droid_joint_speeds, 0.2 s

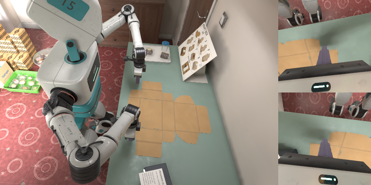R joints 118 49 -126 126 -84 71 -109, 359 -222 41, 0 -6 -100, 1 100 -6, 0. L joints 115 44 -118 124 -80 75 -106, 362 186 64, -1 5 -100, 1 100 5, 0. Torso joints 332. Base. Camera 387 -590 927, -1 62 -78, 100 8 5

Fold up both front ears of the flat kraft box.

[-0.26, -0.02, 0.04, -0.04, -0.21, -0.05, 0.07, 1.00, -0.27, -0.16, -0.32, -0.03, -0.41, -0.38, 0.17, 1.00, -0.003, 0.000, 0.000, 0.00]
